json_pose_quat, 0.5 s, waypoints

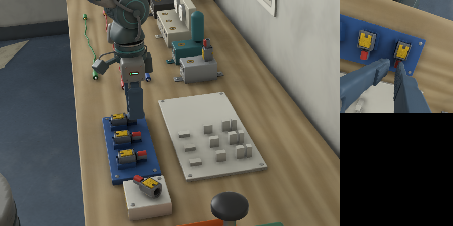R 418 228 49, -1 0 -100, -17 98 0, 16. Base. Camera 525 -846 681, -2 86 -51, 100 0 -5
{"arm": {"position": [0.418, 0.228, 0.049], "rotation": [0.003, 0.087, -0.996, 0.000], "gripper": 0.016}, "base": [0.000, 0.000, 0.000]}

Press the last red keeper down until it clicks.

{"arm": {"position": [0.417, 0.228, 0.042], "rotation": [0.005, 0.087, -0.996, 0.001]}}
